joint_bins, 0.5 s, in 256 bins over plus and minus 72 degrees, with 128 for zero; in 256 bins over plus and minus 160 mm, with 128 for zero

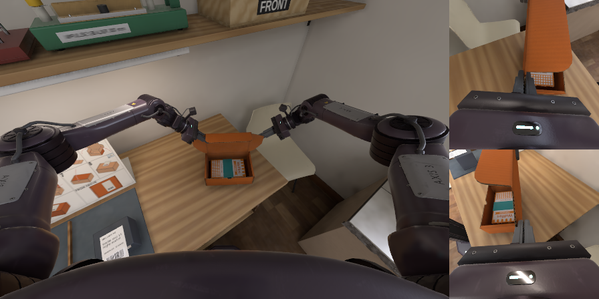R joints 85 33 -114 47 -41 63 33, 632 -178 173, -4 79 -62, 100 5 0, 1. L joints 80 37 -94 70 -49 32 43, 604 80 178, 3 -71 -70, -100 -5 0, 3. Torso joints 800. Base. Head 0 52. Camera 135 1 705, 62 0 -79, 0 -100 0

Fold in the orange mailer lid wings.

125 134 139 147 127 112 132 107 128 128 128 127 128 128 128 0 128 128 128 128 128 128
